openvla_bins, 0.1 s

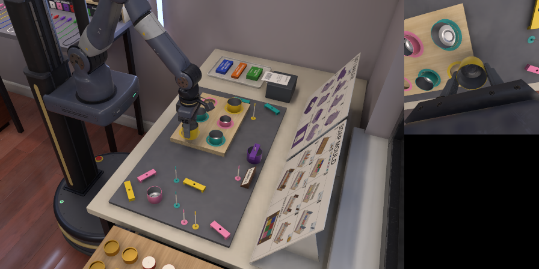R -43 -21 1330, 1 75 67, -31 63 -71, 59. Base. Camera 971, 0 -74 -67

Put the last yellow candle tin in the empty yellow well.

126 125 139 128 128 128 127 128 128 128
